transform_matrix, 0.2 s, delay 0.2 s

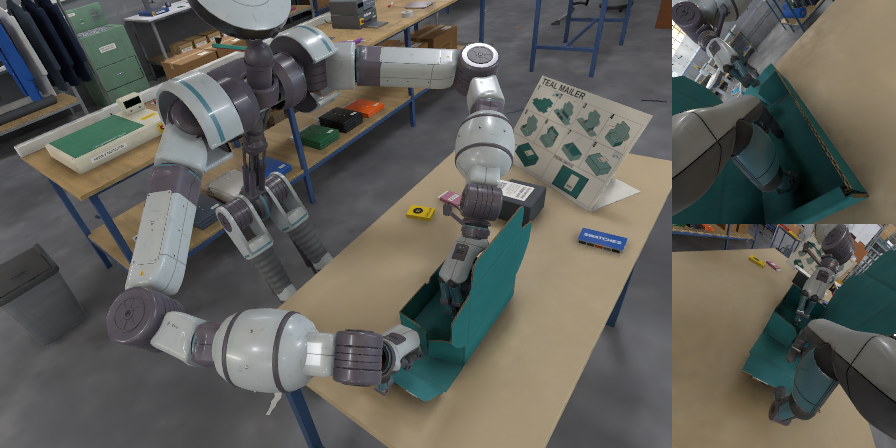R 679 -257 846, -1 4 -100, -1 100 4, 31, tips 25 21 134, 25 91 135, 9 54 93. L 675 9 823, 18 0 -98, -1 100 0, 47, tips 21 -11 153, 21 -103 155, 9 -54 93. Base. Camera 1049 -661 1673, -61 52 -60, 73 67 -17
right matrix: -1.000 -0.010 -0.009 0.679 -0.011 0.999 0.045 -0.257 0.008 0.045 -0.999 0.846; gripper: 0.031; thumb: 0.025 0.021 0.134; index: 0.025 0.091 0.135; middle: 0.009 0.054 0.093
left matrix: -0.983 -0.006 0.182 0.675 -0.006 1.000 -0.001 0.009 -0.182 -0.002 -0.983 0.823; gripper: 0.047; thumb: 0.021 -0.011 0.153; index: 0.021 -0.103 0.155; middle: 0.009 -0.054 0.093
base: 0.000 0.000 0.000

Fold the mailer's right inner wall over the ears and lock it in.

right matrix: -1.000 -0.016 -0.018 0.678 -0.017 0.998 0.055 -0.203 0.017 0.056 -0.998 0.863; gripper: 0.021; thumb: 0.025 0.032 0.129; index: 0.024 0.091 0.135; middle: 0.009 0.054 0.092
left matrix: -0.985 -0.004 0.171 0.675 -0.004 1.000 0.003 0.010 -0.171 0.002 -0.985 0.803; gripper: 0.053; thumb: 0.024 -0.012 0.153; index: 0.022 -0.115 0.154
base: 0.000 0.000 0.002
